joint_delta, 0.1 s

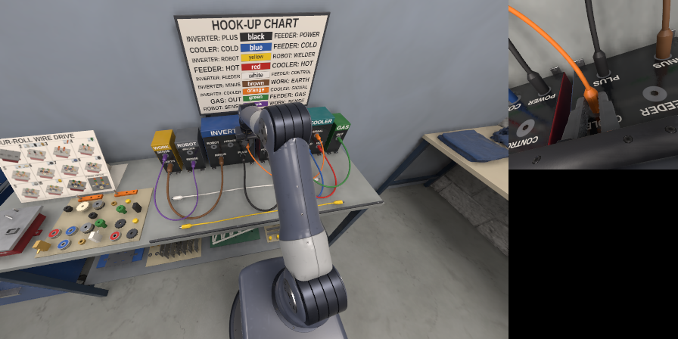R joints -8 49 59 -2 53 7, 694 83 162, 32 1 -95, -3 100 0, 17. Torso joints 574. Base. Head -8 48. Camera 20 143 718, 66 -9 -74, -14 -99 0

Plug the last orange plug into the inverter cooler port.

R502498503506498496510 B500500500
